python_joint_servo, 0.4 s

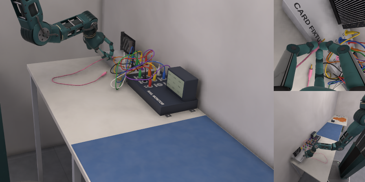R joints 0 10 87 25 -68 68, 577 4 61, 61 -28 -74, -1 -94 34, 7, tips 0 -13 152, 8 4 150, -12 7 152. Torso joints 779. Base. Camera -589 -1072 677, 71 54 -45, 63 -77 6
arm.servo_j([-0.005, 0.166, 1.525, 0.436, -1.181, 1.186])
arm.gripper.move(0.007)
arm.move_thumb(0.000, -0.013, 0.152)
arm.move_index(0.008, 0.004, 0.150)
arm.move_middle(-0.012, 0.007, 0.152)
torso.move(0.779)
base.move(0.000, 0.000, 0.000)

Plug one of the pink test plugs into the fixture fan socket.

arm.servo_j([-0.023, 0.129, 1.499, 0.423, -1.053, 1.142])
arm.gripper.move(0.005)
arm.move_thumb(0.000, -0.012, 0.152)
arm.move_index(0.008, 0.004, 0.151)
arm.move_middle(-0.011, 0.006, 0.152)
